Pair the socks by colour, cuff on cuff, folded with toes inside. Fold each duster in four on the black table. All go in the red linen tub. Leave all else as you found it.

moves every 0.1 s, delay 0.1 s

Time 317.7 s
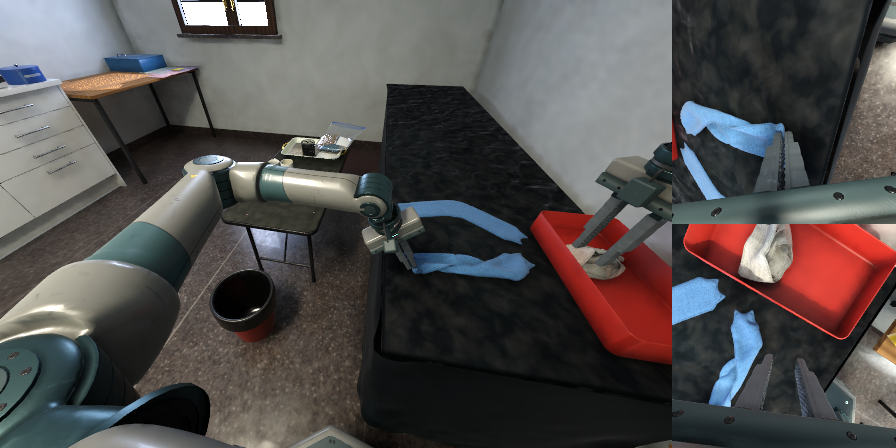C541 R624590327500600500519500402035e650519245 L550627352548588506413548488004e434568361 E523541

R503499493 L505499496 B501499505
R502499494500501500500 L503499497 B501500503
L502499498500501500500
L500499499
hold
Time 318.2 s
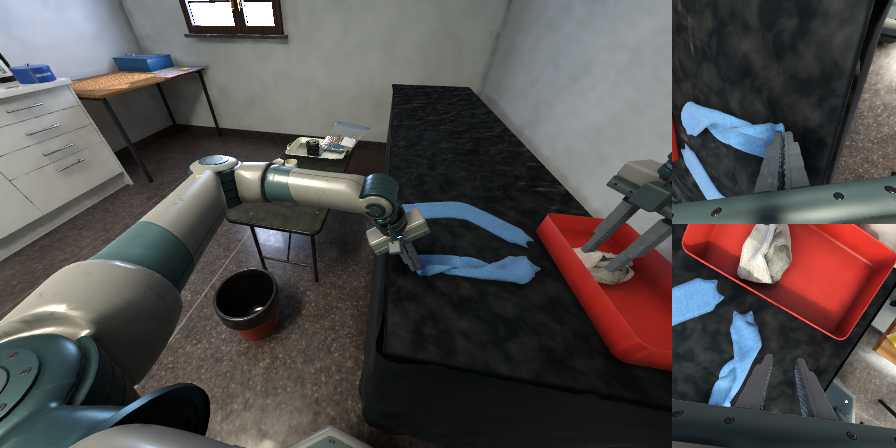C541 R626590324500600500517500401035e651520242 L552627350548588505413548490004e436569361 E523541

hold
hold
E488502
E461505
E427509
E398512
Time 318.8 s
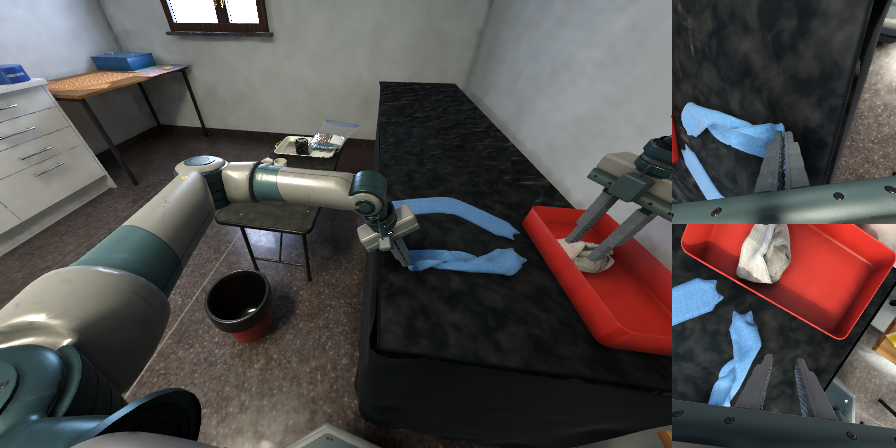C542 R618589334500600500525500403035e650519254 L543627354547588509414548484004e426568356 E518542

E385514
E391513
E417510
hold
hold
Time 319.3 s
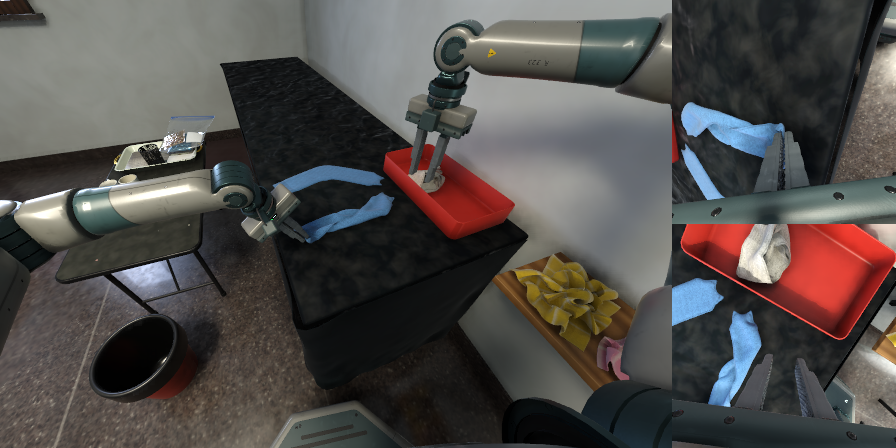C546 R549588380500600500570500428035e616518327 L473626360536588531434548443004e372567303 E488545

hold
hold
hold
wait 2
R490509513500502500500
R480520528499505499500
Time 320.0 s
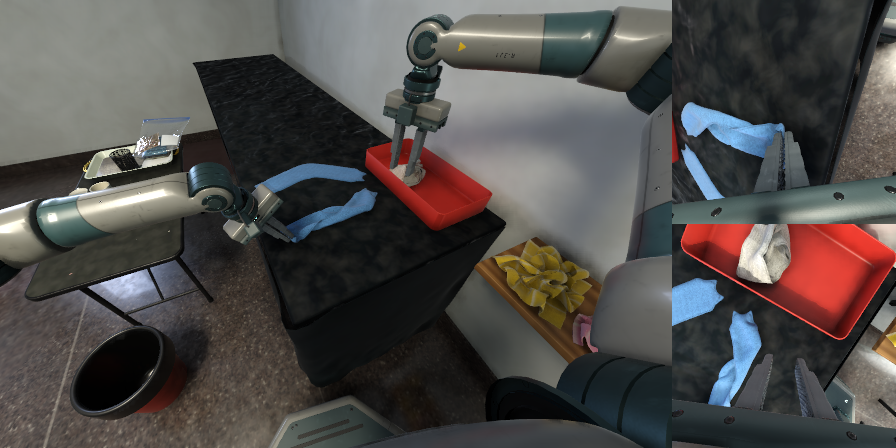C546 R542588382500600500573500432035e611518332 L467626359535588533436548440004e369567297 E486546

R471529539499507499500
R468532543499508498500
R470532541499508499500
R472532538499508499500e450518525
R475531534500508499500
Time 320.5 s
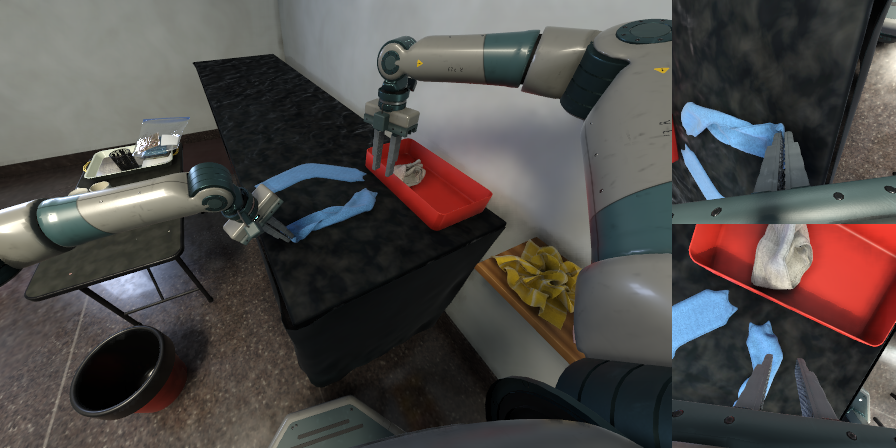C546 R532599397501600498567497425035e597523341 L468626359535588533436548440004e369567297 E486546

R478531530500509499500
R481530526500509499500
R485530521500509499500
R489530515500508498500
R492530510500508498500
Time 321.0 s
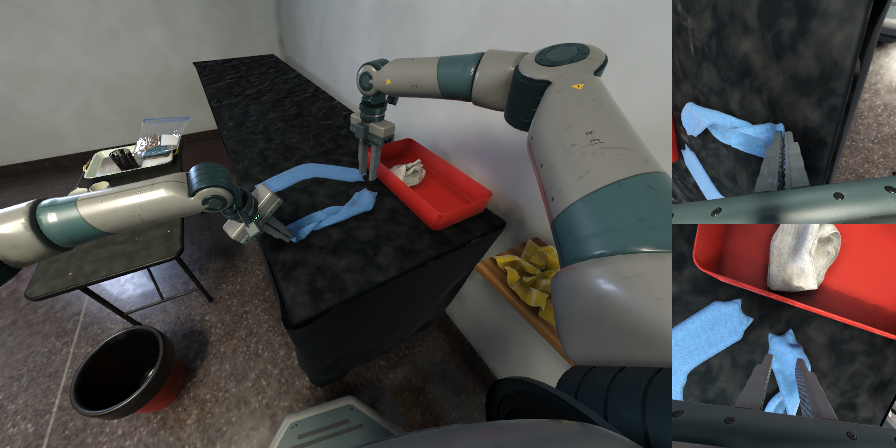C546 R524611408502600495557495418035e582530348 L468626359535588533436548440004e369567297 E486546

R495531505
R498531502
R499532500500501500500
R500531500
R500527499
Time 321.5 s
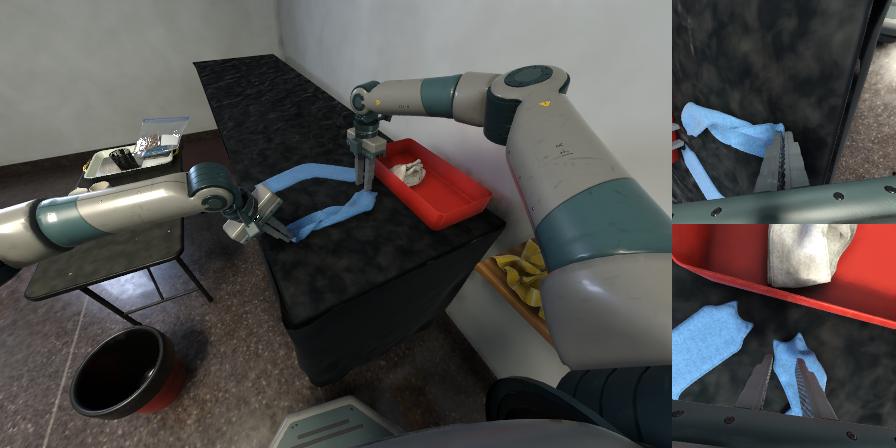C546 R523623410504600495552494415035e576537351 L468626359535588533436548440004e369567297 E486546

R500520499
R500512499
R500505499500500500494
hold
R501502498500500500493
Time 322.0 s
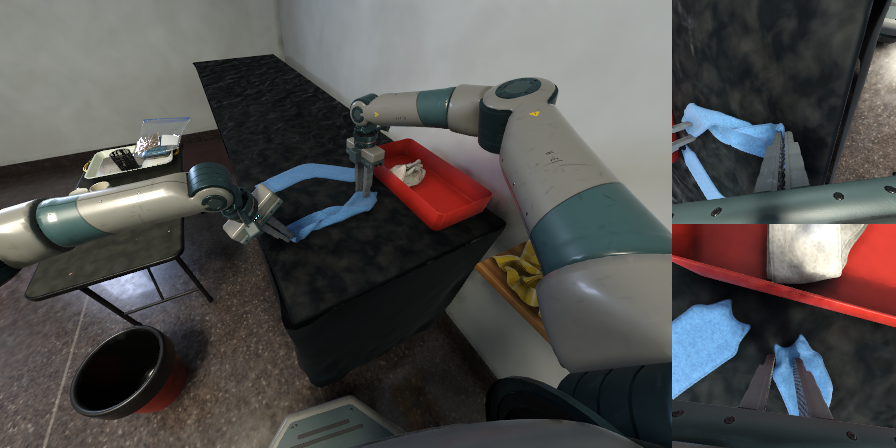C546 R523630411503600495552494415030e576541352 L468626359535588533436548440004e369567297 E486546

R501502497
R502502495500500500494
R503502494
R503502494500500500493
R504502493
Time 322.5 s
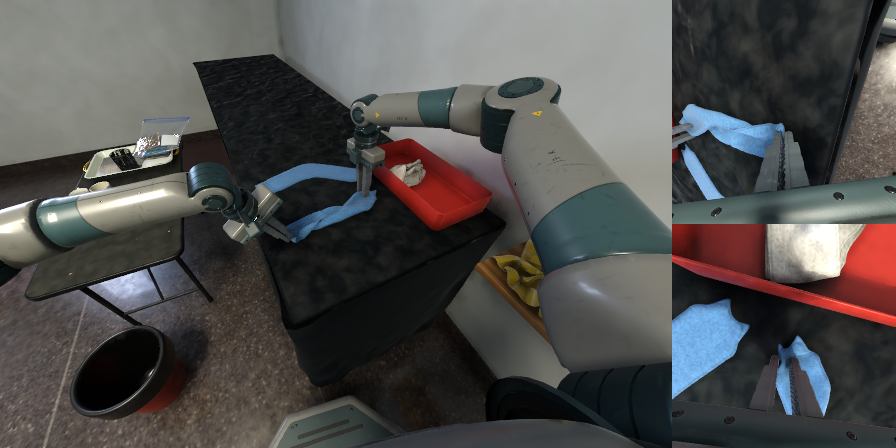C546 R523630410504600495552494415012e577541352 L468626359535588533436548440004e369567297 E486546

R504502494499500500497
R504502493499500500500
R504502494
R503502494500500500495
R503502495
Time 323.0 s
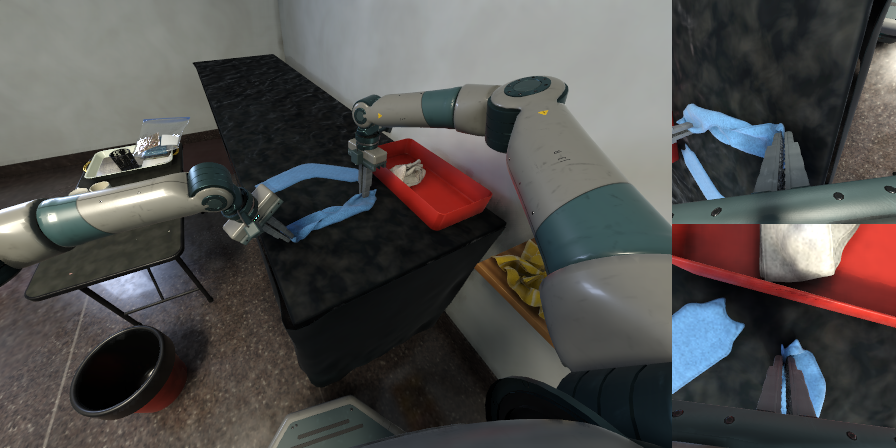C546 R524630408503600495552494415003e579541351 L468626359535588533436548440004e369567297 E486546

hold
R502502497499500500500
hold
hold
hold
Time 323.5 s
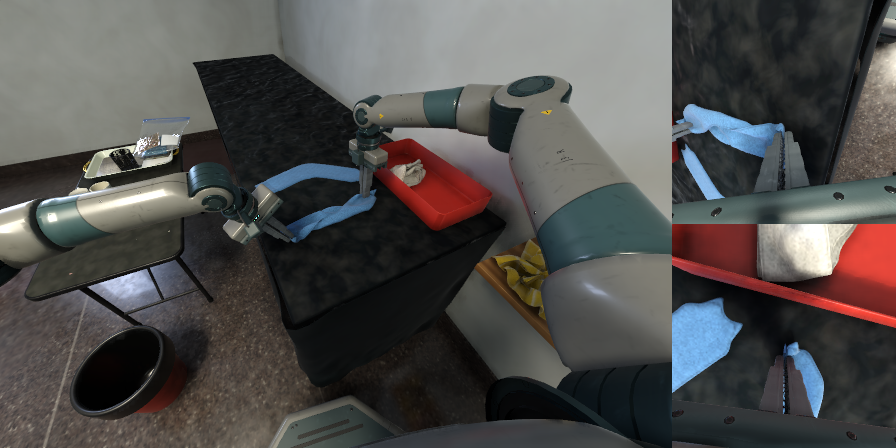C546 R524630408503600496552495415003e580540351 L468626359535588533436548440004e369567297 E486546

R502491496501500501500e502492499
R503481494503500502500e509486497
R504472492504500502500
R506469489505500503500
R508470486505500503500
R510473484505500503500
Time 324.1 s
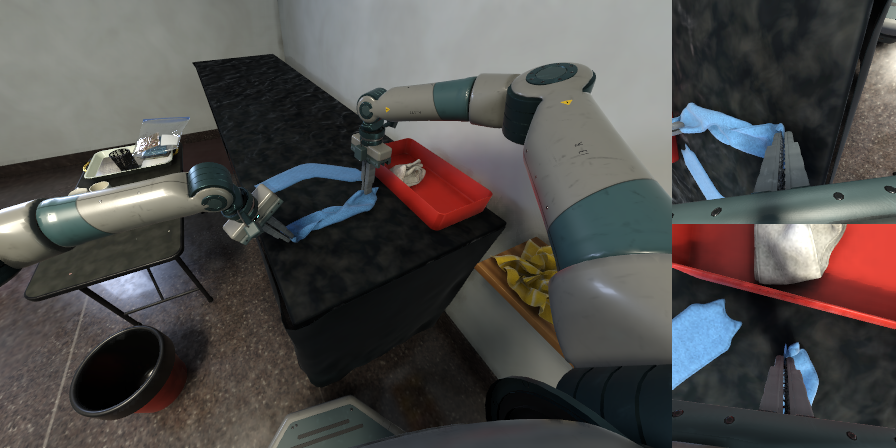C546 R525625406501600498552498415003e584535349 L468626359535588533436548440004e369567297 E486546

R511476480505500503500
R512478478505500504500
R514481475505500504500
R515485473504500504500
R516490472504500503500
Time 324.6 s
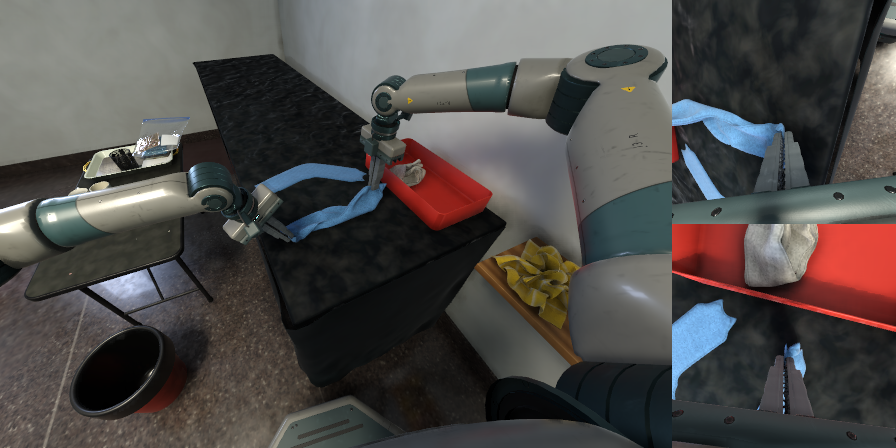C546 R530614399497600506552507415003e598529343 L467626359535588533436548440004e369567297 E486546

R516494471504500503500
R516498471505500503500
R516502471505500503500e532501481
R516506473505500503500
R515509474505500503500
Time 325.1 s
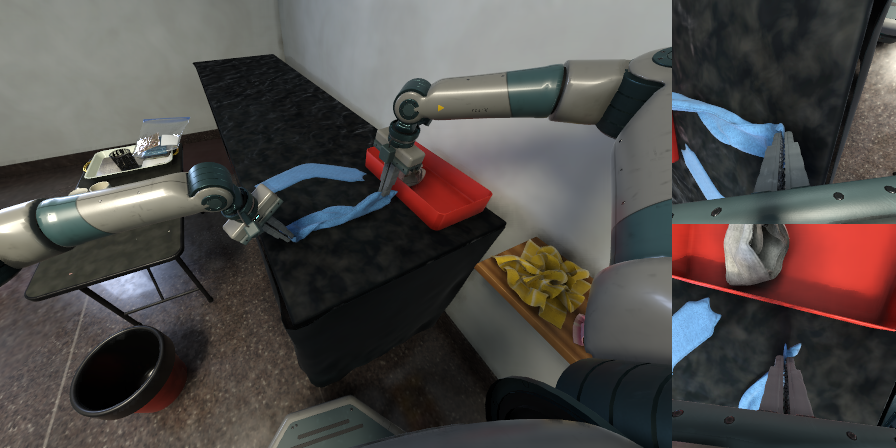C546 R536612388492599513552515416003e612528335 L467626359535588533436548440004e369567297 E486546

R513514476504500503500
R512517478504500503500
R510520481504500504500
R508523484505500504500
R506525488505500504500
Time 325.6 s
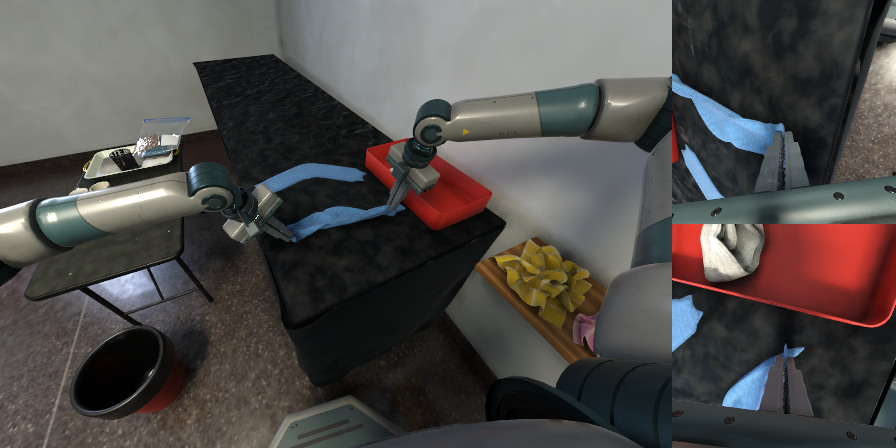C546 R541618380488597519551522417003e622532329 L467625359535588533436548440004e369567297 E486546

R504525492505500503500
R502519495504500502500
hold
hold
hold
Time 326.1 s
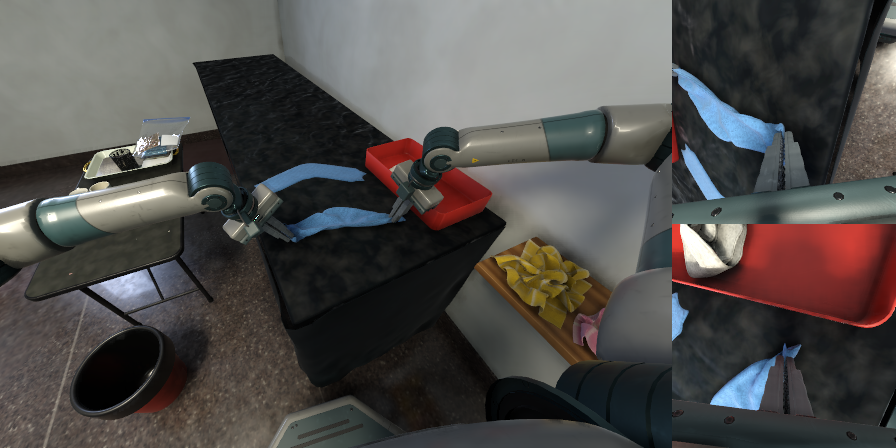C546 R543626377485596525550529418003e627537326 L467625359535588533436548440004e369567297 E486546

hold
R499499499
hold
R498499499
R497499499
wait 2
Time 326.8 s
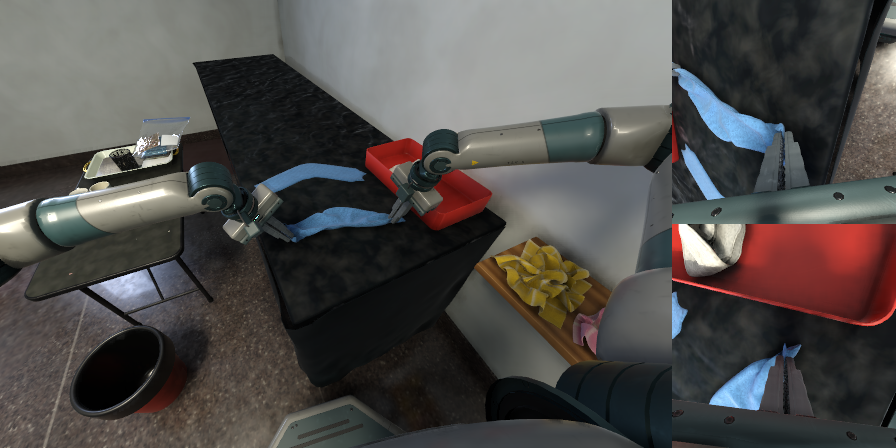C546 R542627377485596525550529418003e627538326 L467625359535588533436548440004e369567297 E486546

hold
R500499499500499500510
R501499498497496498506e495496504
R502500498494492496503
R502500497492489494500
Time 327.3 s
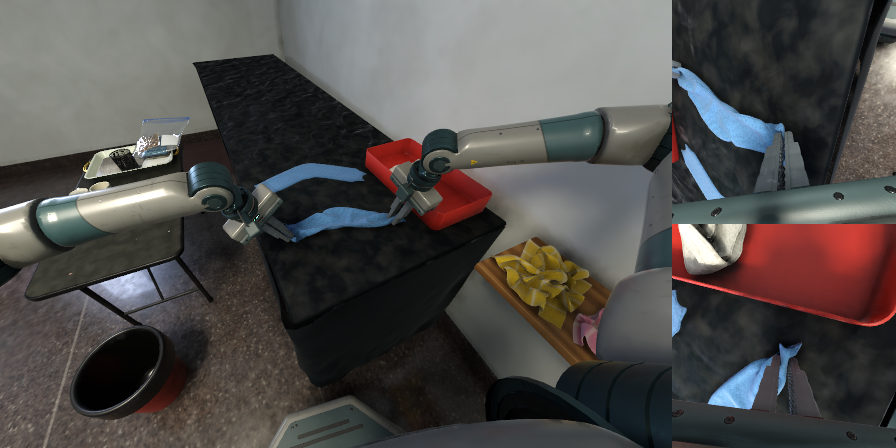C546 R542627377485596524552528419008e627538326 L467626359535588533436548440004e369567297 E486546

R503501497491487492516
R504501496491486492500
R505500496491487492500
R506500496493490495500
R507500496
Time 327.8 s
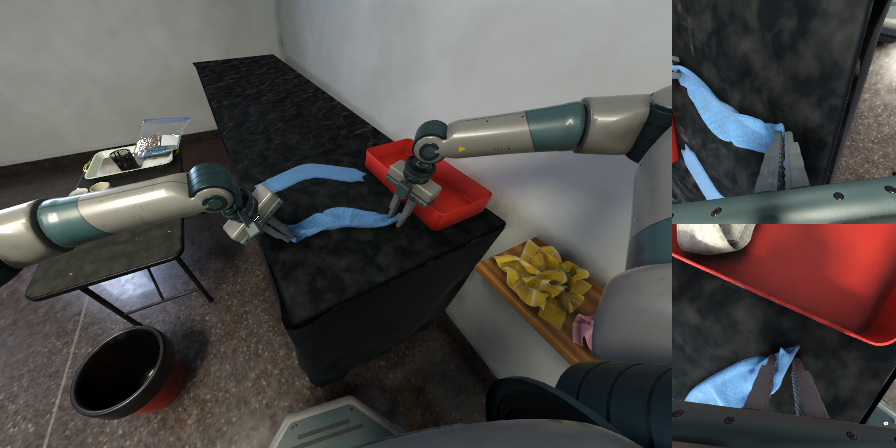C546 R544628376492599510567513427024e622535330 L467626359535588533436548440004e369567297 E486546

R510500495
R512500494500500499497
R514500492e510499492
R514500491
R514500491
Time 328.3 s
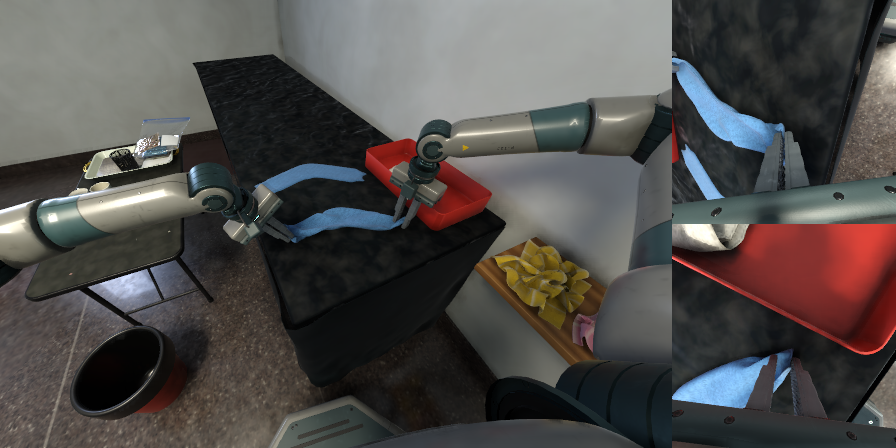C546 R548628374493599507569510429021e623536329 L467626359535588533436548440004e369567297 E486546

R513499491
R511499493
R508498494500499500504 L500499499499500501505
R505495496499495499500 L498500498496500504500
R502490497498490498500 L497502497493500508509
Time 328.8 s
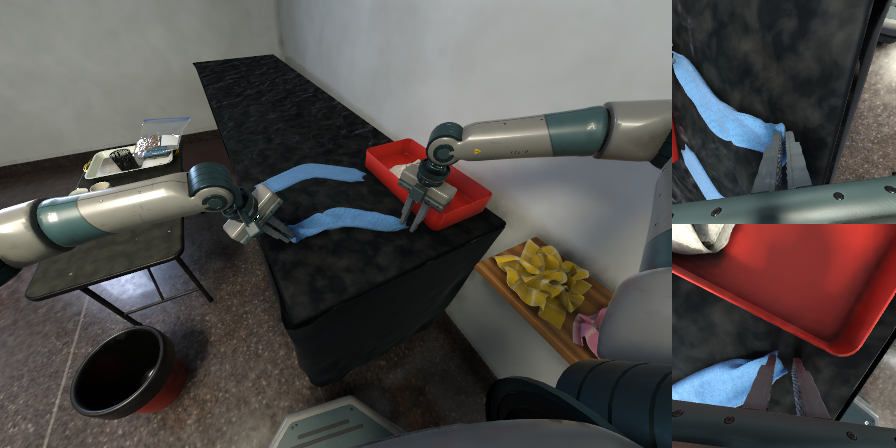C546 R553628371493599507570510429025e627536325 L467626359535588532436547439008e369567297 E486546

R500481499498486497500 L496503496490500511500
R498473499497485496503 L497504495488499513508
R497464500497484496500 L496503495487499513500
R496457500497484496500e487477505 L496503495488499513500
R494451502497484496500 L495502495491500510500
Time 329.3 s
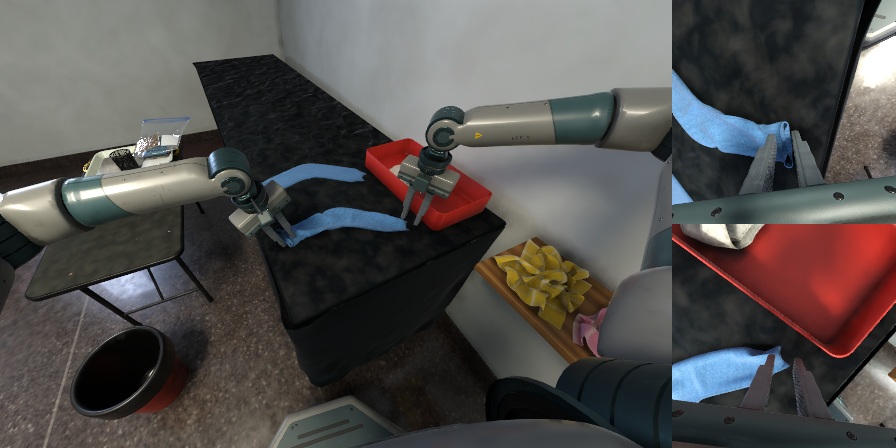C546 R553620371496600503582505442028e626533326 L466627358521596520431529434024e376562303 E486546

R493450502498485496500 L494501494495500506500
R494462501498489497500 L492501492
R496477500499493498500 L490500490
L488500488
L487500487
